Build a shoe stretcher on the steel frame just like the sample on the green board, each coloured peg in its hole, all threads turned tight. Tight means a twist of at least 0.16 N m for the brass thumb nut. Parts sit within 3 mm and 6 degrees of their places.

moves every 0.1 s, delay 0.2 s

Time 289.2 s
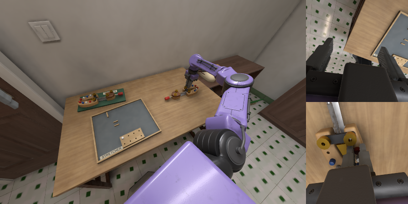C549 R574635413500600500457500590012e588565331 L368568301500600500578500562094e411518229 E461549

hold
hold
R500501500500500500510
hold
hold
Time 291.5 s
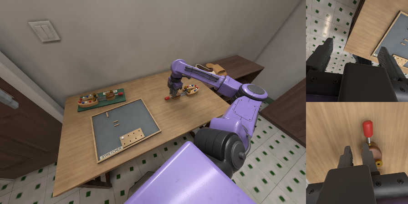C549 R531625374500600501458499591022e597570324 L368568301500600500578500562094e411518229 E461549

R437501440e471475523
R437501440499500501500
R437501440
R437500440
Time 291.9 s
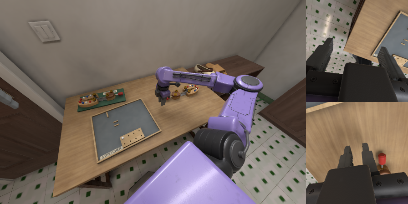C549 R511625355501600501459500591022e588562331 L368568301500600500578500562094e411518229 E461549

R437501440e437468523
R437500440499501501500e430470519
R437501440e425473514
R437501439e421476508
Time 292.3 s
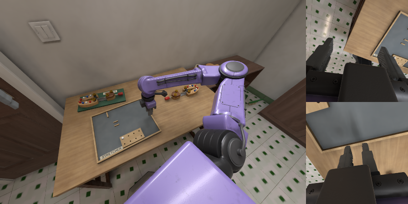C549 R490625337501600501459499591022e569551339 L368568301500600500578500562094e411518229 E461549

R438502440e419480501
R443506445e425487496
R451510453e434494493
R465515466e451502494
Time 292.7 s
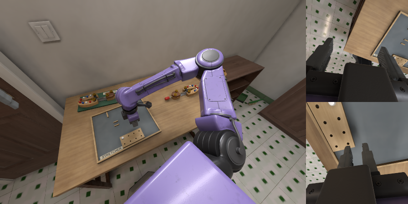C549 R470625318501600501460500592022e543544340 L368568301500600500578500562094e411518229 E461549

R478517478
R489515488
R495511494
hold
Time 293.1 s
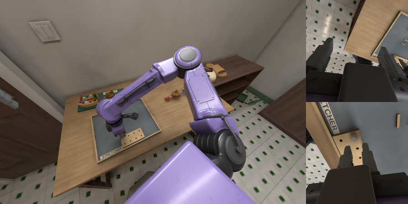C549 R459630308501600501460500592022e530544339 L368568301500600500578500562094e411518229 E461549

hold
hold
hold
R501506500500501500500
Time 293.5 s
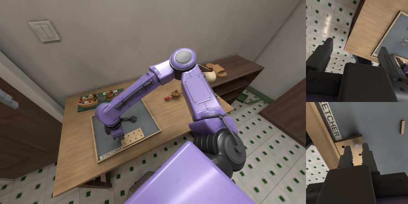C549 R458632307500600500460500592022e529545339 L368568301500600500578500562094e411518229 E461549

R501513500
R501517500500502500500
R500517500
R500512500
R500508500
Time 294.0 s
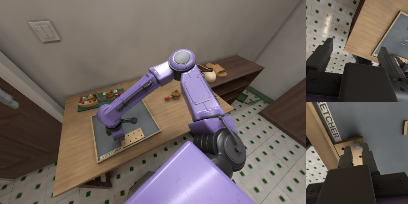C549 R458635307500600500461500592022e528547339 L368568301500600500578500562094e411518229 E461549

hold
hold
hold
R500500500500500500477
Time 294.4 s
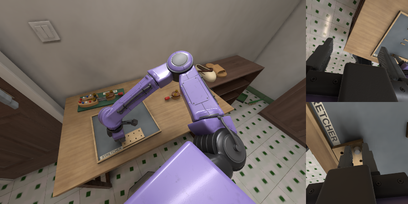C549 R458638307500600500462500592022e527547339 L368568301500600500578500562094e411518229 E461549

hold
hold
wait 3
R500492500
R501483500e507494500
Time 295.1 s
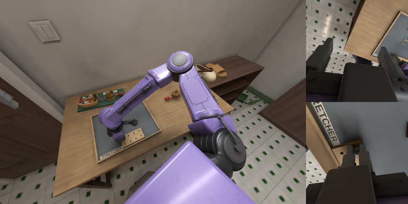C549 R458638307500600500462500592012e527547339 L368568301500600500578500562094e411518229 E461549

R504469503e515488500
R512461508e526485500
R528461522e545486502
R545468535e565494504
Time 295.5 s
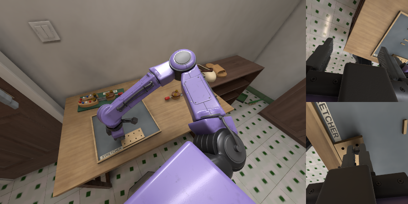C549 R459631307500600500462500592012e531545339 L368568301500600500578500562094e411518229 E461549

R559480545e580505504
R566491550e586516500
R569498551e586526494
R569500552
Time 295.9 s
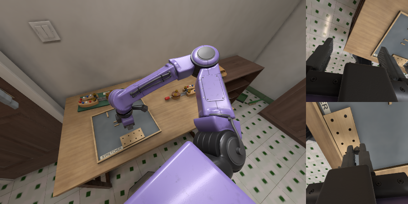C549 R475622320499600500462500592012e555545340 L368568301500600500578500562094e411518229 E461549

R569500552
R569501552
R569501551
R569502551
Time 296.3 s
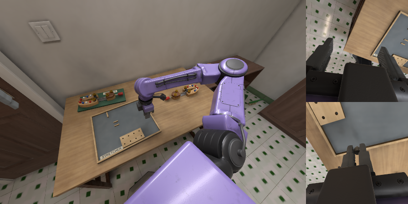C549 R498622337499600500462500592012e582556334 L368568301500600500578500562094e411518229 E461549

R569501552
R570502552
R570501552
R570502552
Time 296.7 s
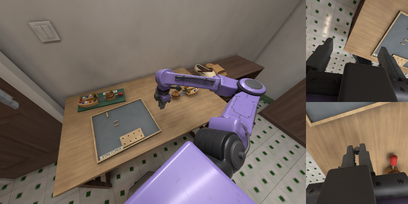C549 R520622353499600500462500592012e598571322 L368568301500600500578500562094e411518229 E461549

R570501552
R570501552
R570501552
R570501552
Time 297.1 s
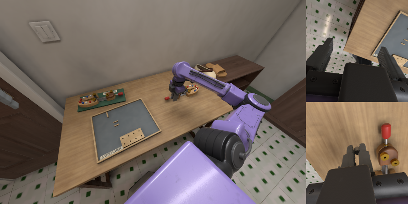C549 R542622370499600500462500592012e604581314 L368568301500600500578500562094e411518229 E461549

R569501552
R568502552
R562506547
R554511540
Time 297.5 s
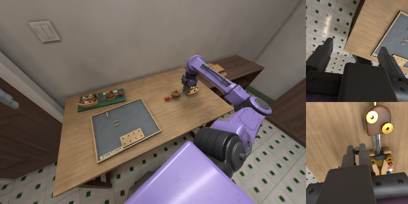C549 R564622387499600499462500592012e604581314 L368568301500600500578500562094e411518229 E461549

R539516528
R525518518
R512515509
R505510504
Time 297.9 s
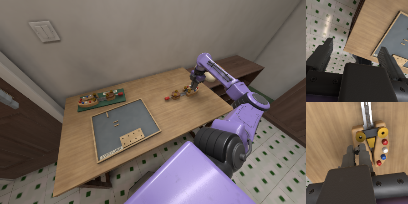C549 R579627397499600499462500592012e602578317 L368568301500600500578500562094e411518229 E461549

R502505501
hold
hold
hold
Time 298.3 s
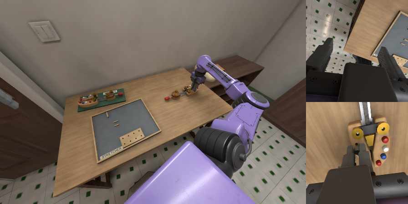C549 R580629398500600500462500592012e602578317 L368568301500600500578500562094e411518229 E461549

hold
R500502500
R500504500
R500506499
R500507499
R500507499
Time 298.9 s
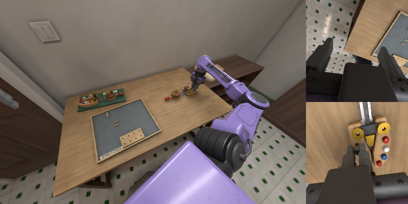C549 R580630398500600500462500592012e602579317 L368568301500600500578500562094e411518229 E461549

R500506500
R500506500
R500506500
R500506500
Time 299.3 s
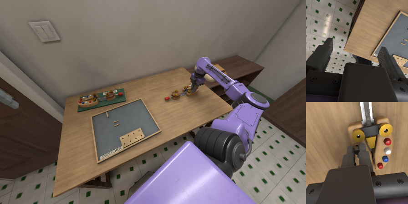C549 R580632398500600500462500592012e602579317 L368568301500600500578500562094e411518229 E461549

R500506500
R500506500
R500505500
hold
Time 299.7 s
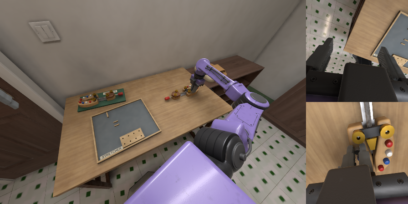C549 R580634398500600500462500592012e602579317 L368568301500600500578500562094e411518229 E461549

R500502500
hold
hold
hold
R500501500500500500510
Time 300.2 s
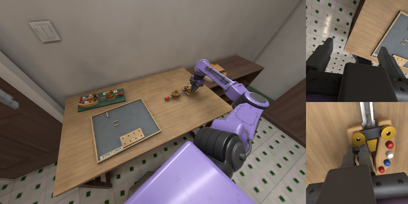C549 R580635399500600500462500592012e602579317 L368568301500600500578500562094e411518229 E461549

hold
hold
hold
hold
hold
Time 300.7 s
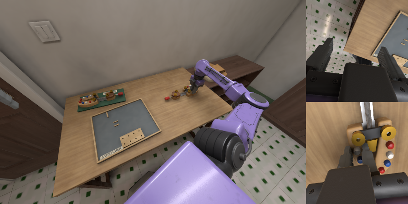C549 R580636398500600500462500592022e602579317 L368568301500600500578500562094e411518229 E461549

hold
R500493500
R500486500
R500476499
R500473499
R500478500
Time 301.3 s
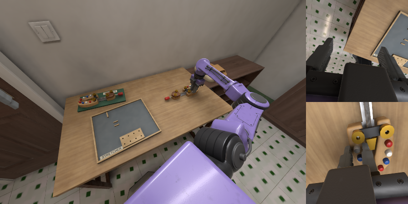C549 R580632398500600500462500592022e602579317 L368568301500600500578500562094e411518229 E461549

R500488500
hold
hold
hold
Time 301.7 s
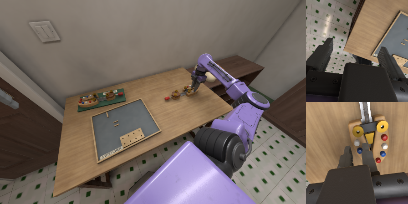C549 R580627398500600500462500592022e602578317 L368568301500600500578500562094e411518229 E461549

R498477496500500500540
R496455491500501500540
R492439481500500500540
R489438472499500500532
R488447468
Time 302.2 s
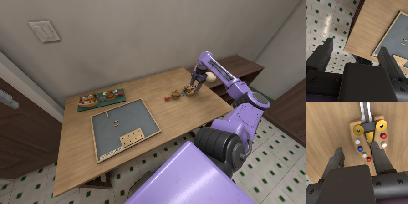C549 R579619397500600501462499593062e603578317 L368568301500600500578500562094e411518228 E461549

R489457471
R492471478
R494481485
R496490492
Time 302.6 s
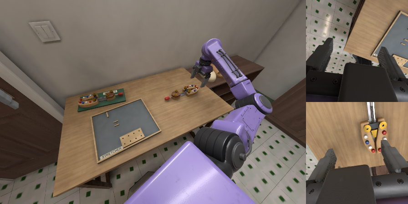C549 R576602388500600500462499592094e604578315 L368568301500600500578500562094e411518229 E461549

hold
R499499498500500500500
R500500499
hold
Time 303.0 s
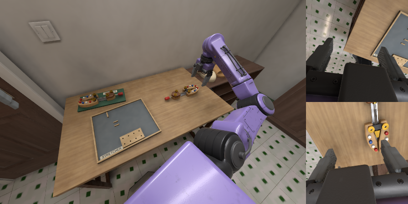C549 R575598385500600500462500592094e605578314 L368568301500600500578500562094e411518229 E461549

hold
hold
hold
hold
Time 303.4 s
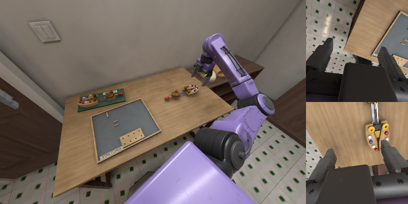C549 R575598385500600500462500593094e605578314 L368568301500600500578500562094e411518229 E461549

hold
hold
hold
hold
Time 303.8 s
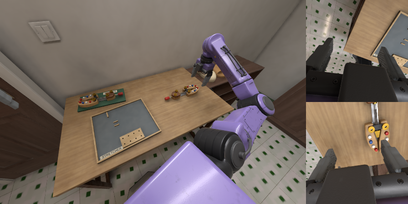C549 R575598385500600500462500593094e605578314 L368568301500600500578500562094e411518229 E461549

hold
hold
hold
hold
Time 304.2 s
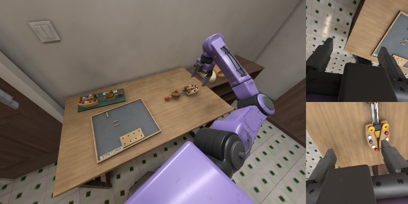C549 R575598385500600500462500593094e605578314 L368568301500600500578500562094e411518229 E461549

done
